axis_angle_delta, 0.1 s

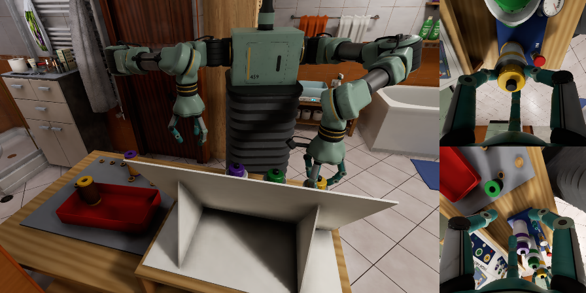R 415 -284 249, 0 0 -100, -26 96 0, 61, tips 0 -38 146, 34 20 147, -34 19 147. L 563 83 184, 0 0 -100, -96 -26 0, 47, tips 0 30 145, 20 -24 146, -32 -10 146. Base. Camera 1042 -192 626, -83 0 -55, 1 100 -2

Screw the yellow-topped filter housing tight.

right position: 0.1 0.0 -0.1; rotation: 0.66 0.74 0.11 0.1; gripper: 6.2; thumb: 0.0 0.0 0.0; index: 0.0 -0.1 0.0; middle: 0.0 0.0 0.0
left position: 0.0 0.0 0.2; rotation: 0.08 0.09 0.99 1.3; gripper: 5.4; thumb: 0.0 0.5 0.1; index: 0.9 0.1 0.0; middle: -0.2 -0.5 0.1
